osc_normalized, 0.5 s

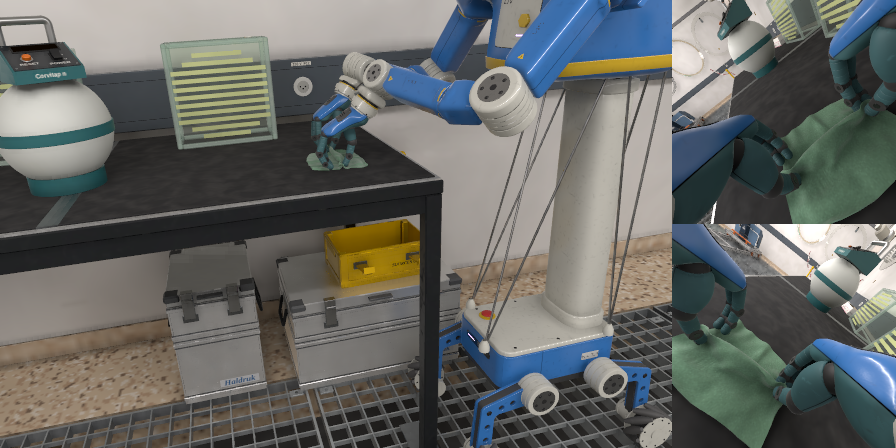R 519 -219 852, -1 13 -99, 100 1 0, 0, tips 15 44 122, 20 57 124, 4 54 123. L 533 -86 845, 1 -13 -99, -100 5 -2, 23, tips 15 -29 124, 21 -66 125, 4 -67 125. Base. Camera 818 1095 1172, -21 -90 -37, -97 25 -6

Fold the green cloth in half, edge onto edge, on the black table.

[0.000, 0.000, 0.000, 0.000, 0.000, 0.000, 1.00, 0.000, 0.000, 0.000, 0.000, 0.000, 0.000, 0.000, 0.000, 0.000, -0.005, -0.001, -0.003, 0.000, 0.000, 0.000, 1.00, 0.007, -0.115, -0.039, -0.004, 0.082, -0.026, 0.001, 0.046, -0.017, 0.000, 0.000, 0.000]
